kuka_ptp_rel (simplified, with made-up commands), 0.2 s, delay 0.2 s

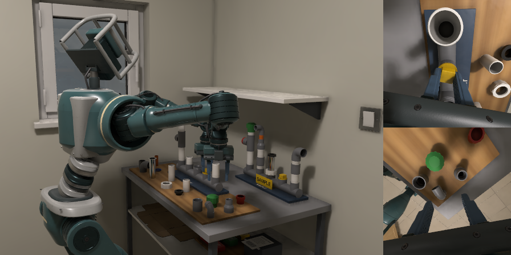R joints 114 58 -123 117 -85 73 4, 400 -257 156, 0 1 -100, 78 -62 0, 54. L joints 96 -1 -120 54 -67 70 118, 556 1 103, 0 1 -100, -93 38 0, 24. Torso joints 374. Base. Camera -467 -1249 568, 59 79 -17, 80 -60 1

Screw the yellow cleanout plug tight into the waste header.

L: PTP_REL {A1 -0.18, A2 0.28, A3 0.61, A4 0.15, A5 -0.62, A6 0.24, A7 -6.15}
L: GRIP(0.5)
